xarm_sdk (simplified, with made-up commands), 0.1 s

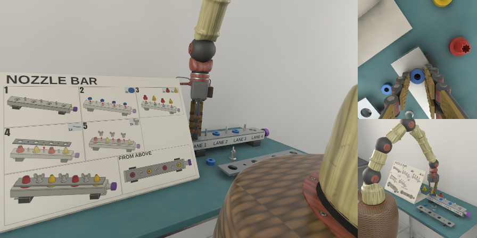R 565 -56 80, 0 0 -100, 91 -41 0, 26. Base. Camera -1 247 289, 89 -37 -25, -37 -93 6
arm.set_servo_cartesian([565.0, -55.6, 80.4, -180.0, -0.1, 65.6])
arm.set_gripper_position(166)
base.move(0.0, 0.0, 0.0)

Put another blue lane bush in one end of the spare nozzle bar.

arm.set_servo_cartesian([564.8, -56.5, 84.6, -180.0, 0.0, 65.6])
arm.set_gripper_position(262)
base.move(-0.2, 0.2, 0.0)
